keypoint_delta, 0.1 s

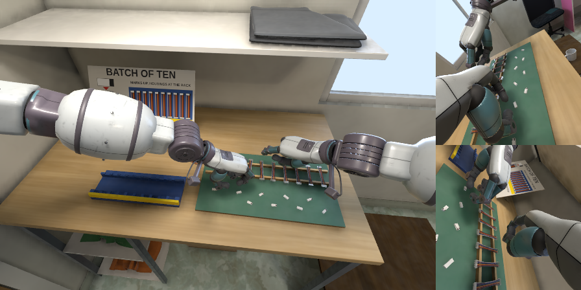R 231 537 453, 10 90 42, -80 -18 57, 0, tips 45 96 117, 41 136 150, 7 49 80. L 47 582 386, 6 100 3, -97 6 -23, 9, tips 24 -37 133, 26 -79 135, 9 -55 93. Base. Head 0 46. Camera 631, 0 72 70, 100 0 0

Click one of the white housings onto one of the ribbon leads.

R501500501501501500501501500t500500500m500500500 L508521495497501497505500502t499500500i500500500m500500501
